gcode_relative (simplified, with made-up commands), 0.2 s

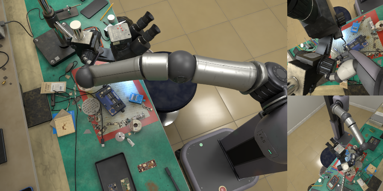R 560 -529 237, 18 -94 -30, -38 22 -90, 27, tips 13 12 104, 13 68 105, 5 37 60, -9 34 53. Camera 534 -1 1029, -14 -36 -92, -93 36 0

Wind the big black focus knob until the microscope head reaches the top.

G91 G1 X-0.1 Y0.0 Z0.4 A-1.2 B-1.7 C-1.0 S12.5
M100 (thumb) -0.2 2.8 -2.2
M100 (index) -0.2 -2.8 -2.3
M100 (middle) 0.0 0.1 -1.7
M100 (ring) 0.0 0.0 -1.4
